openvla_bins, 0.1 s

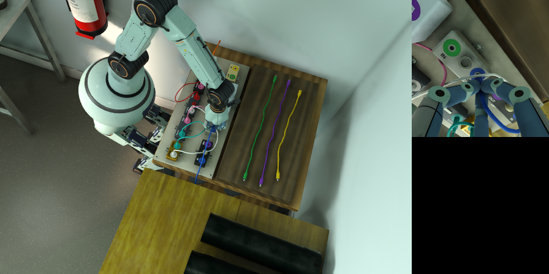R 34 -46 1488, -7 43 90, 3 90 -43, 4, tips 0 -9 147, 8 4 147, -9 7 148. Base. Camera 2196, 8 -42 -90

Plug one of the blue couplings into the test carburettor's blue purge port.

128 128 129 128 128 128 6 128 127 128 127 127 128 129 125 127 128 128 128
